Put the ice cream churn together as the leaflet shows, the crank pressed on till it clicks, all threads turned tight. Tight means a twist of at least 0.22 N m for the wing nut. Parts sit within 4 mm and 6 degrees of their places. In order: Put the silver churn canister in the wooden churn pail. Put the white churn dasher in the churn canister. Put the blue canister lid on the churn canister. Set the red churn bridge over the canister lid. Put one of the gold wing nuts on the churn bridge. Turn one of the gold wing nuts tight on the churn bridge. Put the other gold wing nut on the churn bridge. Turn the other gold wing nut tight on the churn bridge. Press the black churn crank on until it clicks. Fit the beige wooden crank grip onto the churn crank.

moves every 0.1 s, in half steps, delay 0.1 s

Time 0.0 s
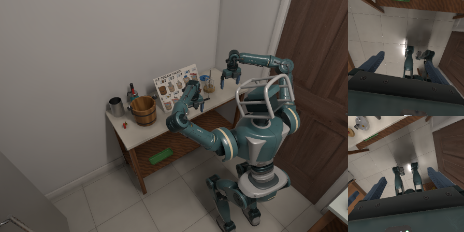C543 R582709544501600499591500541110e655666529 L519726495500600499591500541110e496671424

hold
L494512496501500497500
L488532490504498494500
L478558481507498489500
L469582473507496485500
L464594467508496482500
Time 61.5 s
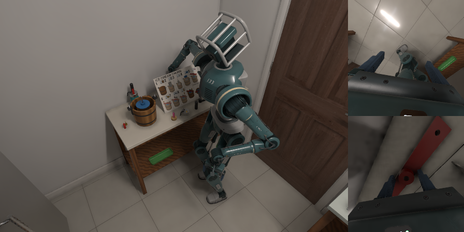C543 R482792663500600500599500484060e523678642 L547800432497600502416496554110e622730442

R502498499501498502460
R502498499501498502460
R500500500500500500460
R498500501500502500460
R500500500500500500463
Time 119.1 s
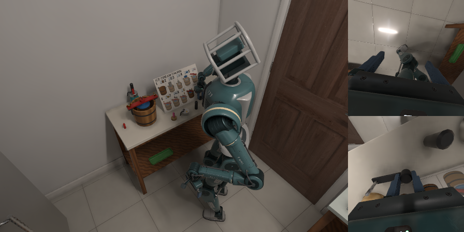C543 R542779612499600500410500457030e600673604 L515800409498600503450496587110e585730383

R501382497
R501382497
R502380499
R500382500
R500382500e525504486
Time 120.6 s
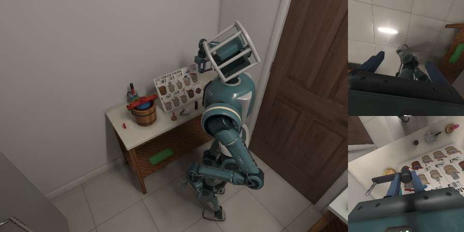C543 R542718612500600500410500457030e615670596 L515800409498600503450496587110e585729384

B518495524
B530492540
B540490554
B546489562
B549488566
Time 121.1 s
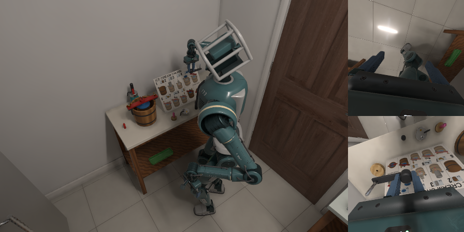C543 R509718613500600500416499445030e579670610 L511800409498600503439496579110e584729395

B549488566
B544489559
B537491549
B526494536
B513497519
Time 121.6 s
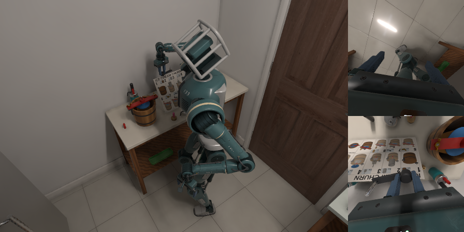C543 R457718606500600500431500428030e529670618 L504800407497600502423496564110e579729409

hold
hold
hold
hold
hold
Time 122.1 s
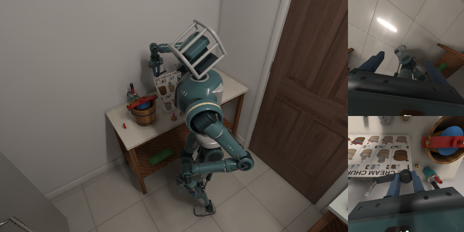C543 R454718605500600500432500427030e528670618 L504800407497600502422496562110e579729409

hold
hold
R485502478500502500500
R469506452500506500500
R453508426500510500500
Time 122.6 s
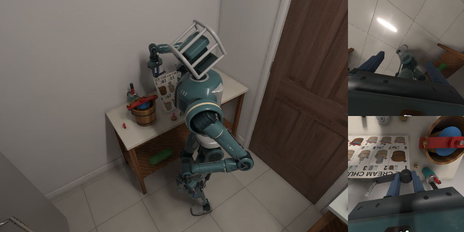C543 R450718600500600500430500428030e523670619 L504800407497600502422496562110e579729409

R441510407500514500500
R433512397500514500500
R430514394500514500500
R432514395500514500500
R440516403500514500500
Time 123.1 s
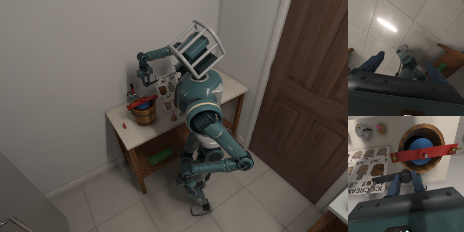C543 R432722572500600500422500438030e492674617 L504800407497600502422496562110e579729409

R457520433500510500500
R475524462498508501500
R491514488
R499504498
hold
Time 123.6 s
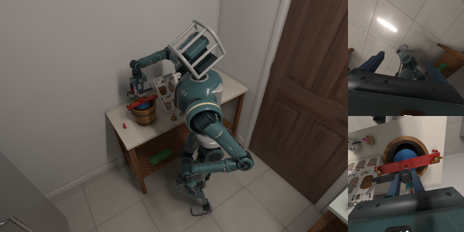C543 R426727562500600499418500443030e482676613 L504800407497600502422496562110e579729409

hold
hold
hold
R503500501
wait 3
R499514498503500501500
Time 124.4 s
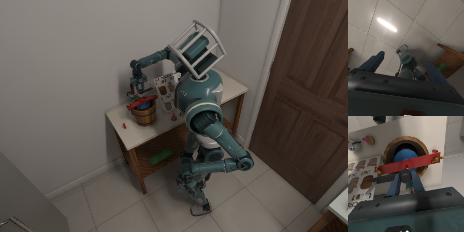C543 R426727562500600499418500443030e482676613 L504800407497600502422496562110e579729409

R499530496
R499534496
R499528498
R500522500
R500518500
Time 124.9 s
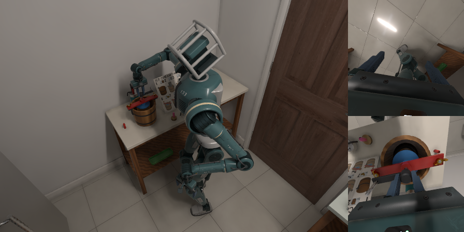C543 R426734562499600500418500443030e482678613 L504800407497600502422496562110e579729409

hold
hold
hold
hold
R500508500
R500518500
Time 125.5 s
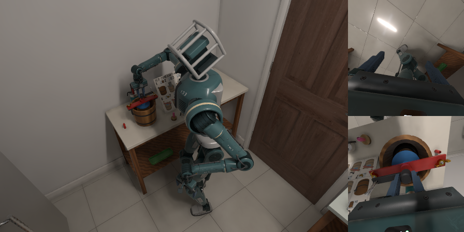C543 R426736562499600500418500443030e481678613 L504800407497600502422496562110e579729409

R500520500e498494501
R500518500e500498500
R500522500e500506500
R501530502e500504500
R501538502500500500500
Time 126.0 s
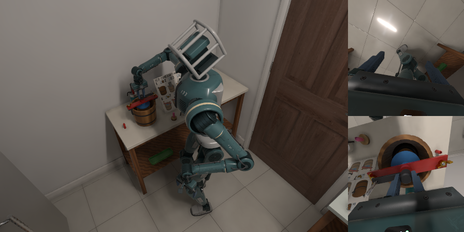C543 R426738561499600501418499443030e481678613 L504800407497600502422496562110e579729409

R503540503
R501538502
hold
hold
R501520502
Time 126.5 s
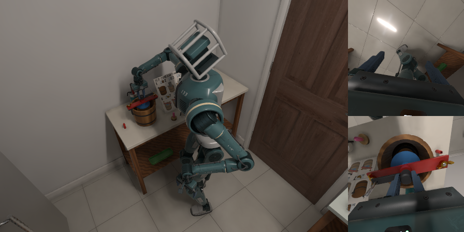C543 R426739561499600501418500443030e481678613 L504800407497600503422496562110e578729409

R501504502
R501494502
R501488502
R500494500
R500506500500500500519
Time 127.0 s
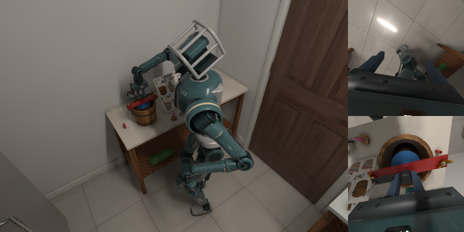C543 R426738562499600501418499443030e482678613 L504800407497600502422496562110e579729409

R500508500
hold
hold
R500502500
hold
hold
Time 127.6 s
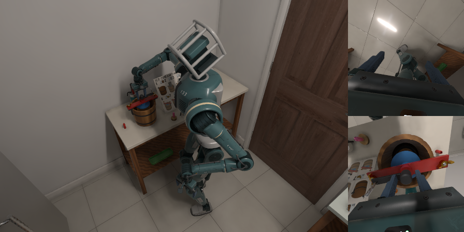C543 R426739562499600501418499443049e481678613 L504800407497600502422496562110e579729409

R500476500
R501452502500498500500
R500442517503484501500
R501446536503466503500
R499468554504446505500
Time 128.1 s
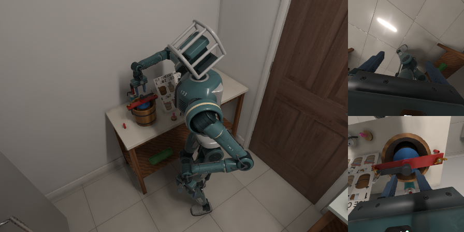C543 R426728566498600502426499433049e484675614 L504800407497600502422496562110e579729409

R498490567507432506500
R495504572507426508500
R495510570505426509500
R498514567504426509500
R497518565502426510500
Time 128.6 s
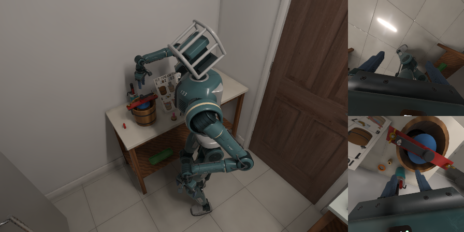C543 R425728584489599501485500401049e499673618 L504800407497600502422496562110e579729409

R497524565500426511500
R497528561499426509500
R499532558499426509500e526500505
R498534556497426510500e518504502
R500544549495426508500
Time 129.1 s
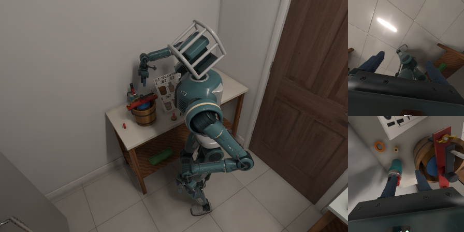C543 R425736601483598489552499415049e508672619 L504800407497600502422496562110e579729409

R500556540497428508500
R499570526495430508500
R501580515494432507500
R501588504495436504500
R502590499495440504500
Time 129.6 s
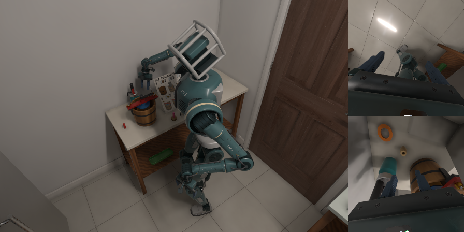C543 R425756608490596473593500463049e500674619 L504800407497600502422496562110e579729409

R503588497494444502500
R503584497494448502500
R503566497496458501500
R502544499496472501500
R502520499498486501500
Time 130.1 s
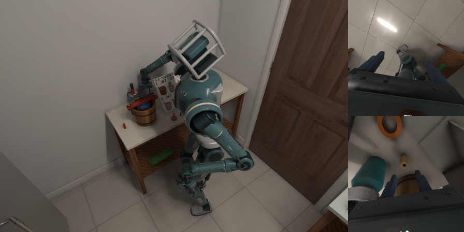C543 R426776607501594466600500505049e487682615 L504800407497600502422496562110e579729409

hold
R500500500
hold
R500504500
R499522503
R496542506
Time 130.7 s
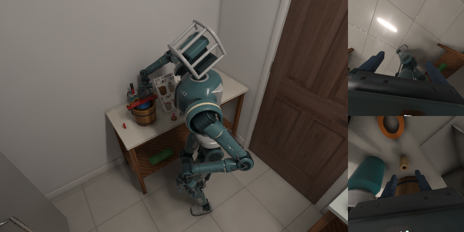C543 R426777607502594466600500506049e485683614 L504800407497600502422496562110e579729409

R498554505
R499556503e468526482
R500544500e475524486
R498530501e485518489
R501516502
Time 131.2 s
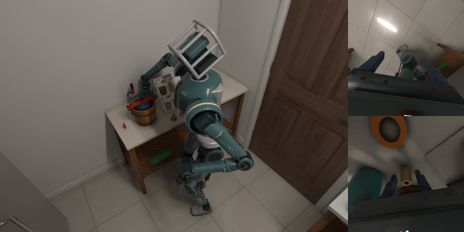C543 R426791608502594466600500506049e479690610 L504800407497600502422496562110e579729409

hold
hold
R500500500500500500460
R500500500500500500460
R500500500500500500460
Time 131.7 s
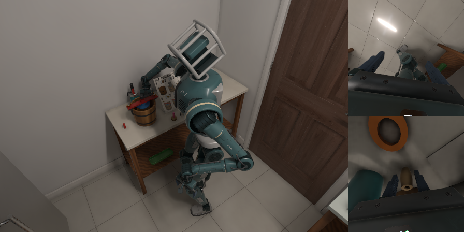C543 R426792608502594466600500506035e479690610 L504800407497600502422496562110e579729409

R500500500500500500466
hold
hold
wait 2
R500474500
R500446500
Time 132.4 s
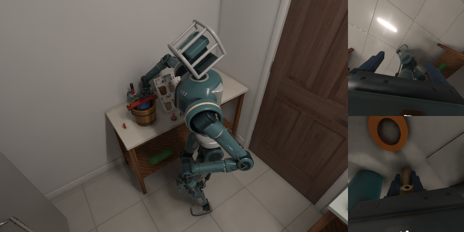C543 R426790608502594466600500506028e480689610 L504800407497600502422496562110e579729409

R500412500
R501392497
R502378499499500498500
R502374499
R500376500
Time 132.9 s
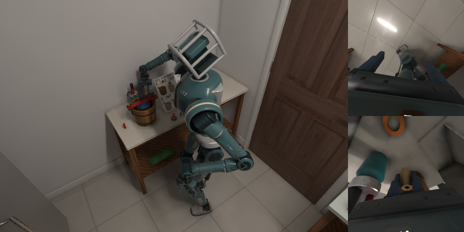C543 R426760608502594466600500506028e492677617 L504800407497600502422496562110e579729409

R501376497500496500500
R509384484499484498500
R516394470499468498500
R522406457499454498500
R528418451499446498500
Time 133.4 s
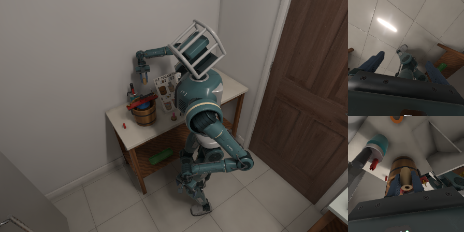C543 R429729602510594468596500528028e499673618 L504800407497600502422496562110e578729409

R530426448497444499500
R531430446497442499500
R533446436499440498500
R537466428500440500500
R539484423500444500500
